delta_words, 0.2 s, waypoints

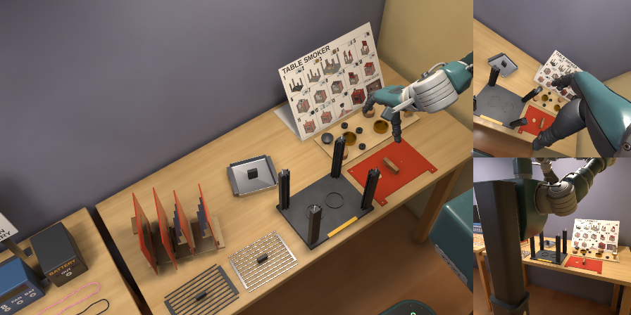R 285 958 782, 0 100 0, -47 0 88, 96, tips 15 -12 123, 24 105 124, 6 106 125, -10 40 67, -22 38 62. Base. Camera 1477, -7 81 59, 100 9 0

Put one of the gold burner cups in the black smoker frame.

R right 1 up 1 near 1 tipaway 0t500500500i500500500m499500500r500500500l501501498 B504500501
